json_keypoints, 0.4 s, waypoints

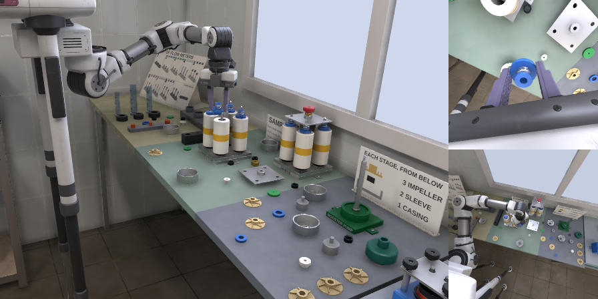R 596 -252 231, 0 -1 -100, 70 -71 1, 38. Base. Camera -41 -1379 588, 47 80 -36, 87 -50 4
{"arm": {"points": [595.6, -250.0, 350.6, 575.5, -231.1, 230.2, 616.4, -272.6, 231.0]}, "base": [0.0, 0.0, 0.000]}

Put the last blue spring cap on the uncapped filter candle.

{"arm": {"points": [652.5, -173.2, 392.0, 633.6, -154.9, 271.7, 672.4, -194.2, 272.3]}}
